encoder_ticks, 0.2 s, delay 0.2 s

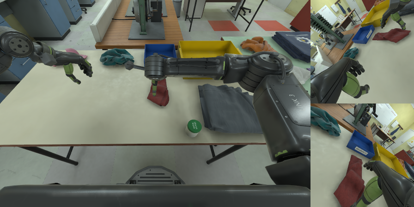R joints 88 16 -96 98 47 -90 100, 528 -12 82, 6 -1 -100, 96 -26 6, 96, tips 16 -20 119, 21 113 120, 4 114 120, -12 115 117, -28 112 97. L joints 75 71 -65 104 88 -65 -1, 496 314 153, 0 0 -100, -85 53 0, 40, tips 15 -20 124, 21 -74 125, 4 -74 125, -13 -75 122, -27 -77 109. Torso joints 336. Base. Head 0 54. Camera 96 2 515, 59 0 -81, 0 -100 0
3049,2225,960,3160,2581,1023,3183,96,16,-20,119,21,113,120,4,114,120,-12,115,117,-28,112,97,2903,2854,1308,3228,3048,1309,2041,40,15,-20,124,21,-74,125,4,-74,125,-13,-75,122,-27,-77,109,336,0,0,2048,2049,2663

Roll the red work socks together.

3042,2211,958,3151,2575,1014,3198,96,16,-20,119,21,114,120,4,114,121,-12,115,117,-28,112,97,2903,2854,1308,3228,3048,1309,2041,40,15,-20,124,21,-74,125,4,-74,125,-12,-75,122,-27,-77,109,336,0,0,2048,2049,2663
